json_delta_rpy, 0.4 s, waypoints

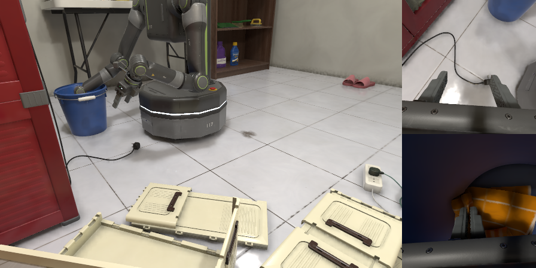R 443 -281 48, -28 19 -94, 91 -27 -32, 5. L 443 172 290, 27 -52 -81, -88 -47 0, 70. Camera 820 1244 634, -55 -72 -42, -79 61 -1

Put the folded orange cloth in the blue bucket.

{"right": {"position": {"x": -10.0, "y": 0.3, "z": 13.4}, "rotation": {"roll": 0.4, "pitch": 4.5, "yaw": -1.9}, "grip": 0.06}, "left": {"position": {"x": 0.1, "y": 0.1, "z": -0.2}}}
